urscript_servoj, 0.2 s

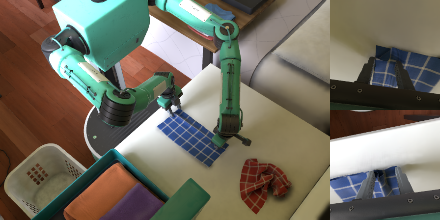R joints 99 9 -126 120 -114 56 -60, 408 16 781, 17 9 -98, 0 100 9, 41. L joints 83 6 -103 58 96 -84 -128, 667 19 781, -17 8 -98, -1 -100 -8, 41. Torso joints 585. Base. Camera 1048 -603 2059, -43 38 -82, 73 69 -7
servoj([1.7285, 0.1507, -2.1907, 2.1015, -1.9856, 0.9713, -1.0500]) # right
rq_move(160) # right
servoj([1.4433, 0.1057, -1.8050, 1.0127, 1.6761, -1.4646, -2.2369]) # left
rq_move(160) # left
set_torso([0.585])
set_base([0.000, 0.000, 0.0000])

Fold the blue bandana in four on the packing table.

servoj([1.7261, 0.1404, -2.1847, 2.0917, -1.9777, 0.9736, -1.0511]) # right
rq_move(139) # right
servoj([1.4448, 0.1191, -1.8075, 1.0297, 1.6708, -1.4574, -2.2312]) # left
rq_move(139) # left
